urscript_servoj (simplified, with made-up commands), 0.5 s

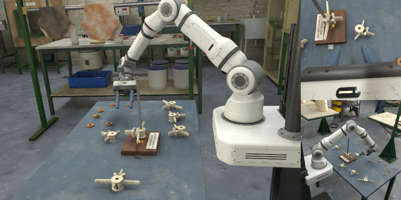R joints 27 45 93 39 73 37, 569 -111 120, -4 70 -71, 100 5 -1, 52. Torso joints 525. Base. Camera 245 1035 557, 16 -93 -33, -99 -15 -6
servoj([0.4769, 0.7909, 1.6298, 0.6856, 1.2705, 0.6514])
rq_move(134)
set_torso([0.525])
set_base([0.000, 0.000, 0.0000])

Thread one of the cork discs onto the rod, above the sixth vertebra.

servoj([0.4715, 1.1135, 1.1128, 0.6520, 1.4395, 0.7624])
set_base([0.000, 0.000, 0.0001])
